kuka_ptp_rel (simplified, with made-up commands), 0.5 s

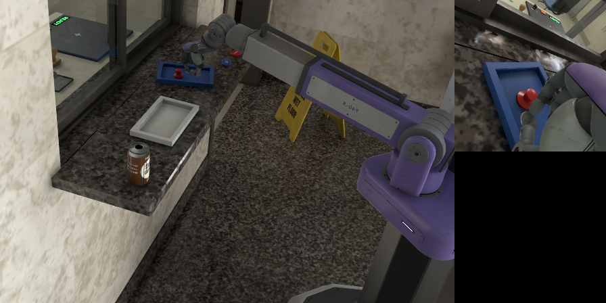R joints 61 98 170 -12 -61 20, 397 -677 49, 1 -3 -100, 20 -98 3, 1, tips 18 32 104, 19 62 105, 7 34 77, -8 30 69, -17 31 63. Torso joints 614. Camera 1118 770 894, -43 -69 -58, -88 46 11

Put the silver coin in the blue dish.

PTP_REL {A1 5.31, A2 -3.10, A3 20.2, A4 7.40, A5 4.22, A6 -11.45}
GRIP(0.0)
